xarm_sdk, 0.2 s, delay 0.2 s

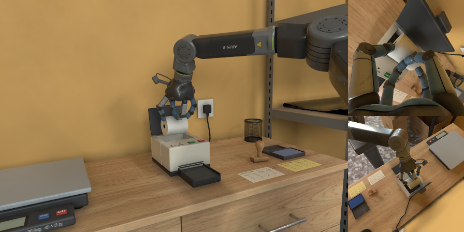R 102 -645 177, 0 -46 -89, -100 1 0, 72, tips 0 -43 146, 6 0 134, 0 45 146, -6 0 134. Camera 466 174 330, -40 -90 -17, -91 41 -4
arm.set_servo_cartesian([101.9, -645.2, 176.6, -179.7, -27.1, -90.5])
arm.set_gripper_position(406)
arm.move_thumb(0.0, -42.7, 145.7)
arm.move_index(6.0, 0.2, 134.3)
arm.move_middle(0.3, 45.0, 146.1)
arm.move_ring(-5.9, -0.3, 134.3)

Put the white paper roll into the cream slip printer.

arm.set_servo_cartesian([101.5, -648.9, 159.0, -180.0, -24.1, -90.0])
arm.set_gripper_position(322)
arm.move_thumb(0.0, -6.2, 130.9)
arm.move_index(0.6, 0.2, 130.6)
arm.move_middle(0.9, -6.0, 121.1)
arm.move_ring(0.0, -0.3, 130.4)
